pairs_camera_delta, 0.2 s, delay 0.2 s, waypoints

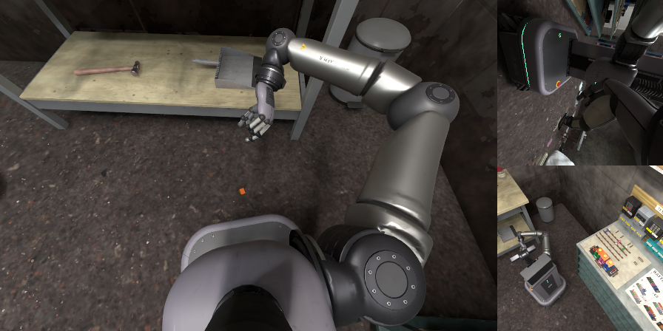R -8 -88 458, -70 52 49, 34 84 -41, 24, tips 12 14 105, 13 64 105, 5 37 62, -8 34 56. Base. Head -10 64. Camera 861, 0 -44 -90

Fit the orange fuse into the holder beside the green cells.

position x=+0 y=+22 z=+46 rotation rx=+0.1 ry=+0.5 rz=+0.0 grip=-1 thumb thumb_x=+0 thumb_y=+0 thumb_z=+0 index index_x=+0 index_y=+0 index_z=+0 middle middle_x=+0 middle_y=+0 middle_z=+0 ring ring_x=+0 ring_y=+0 ring_z=+0 | base forward=+0 left=+0 turn_left=+0.0 | head pan=+0.1 tilt=+0.0
